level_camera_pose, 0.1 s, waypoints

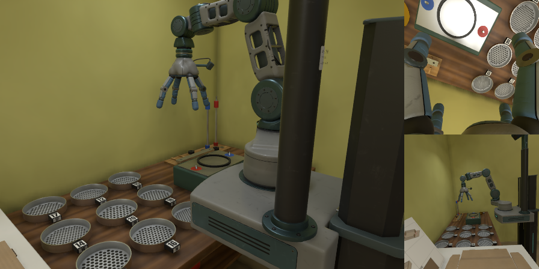R -67 159 1031, -2 100 -5, -88 -4 -47, 160, tips 0 -93 158, 93 0 158, 0 93 158, -93 0 158. Base. Camera 478, 0 26 97, 100 0 0
R483540508498600495412496453160t500500500i500500500m500500500r500500500 B500500500

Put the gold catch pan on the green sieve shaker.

R545560546498600500403498476160
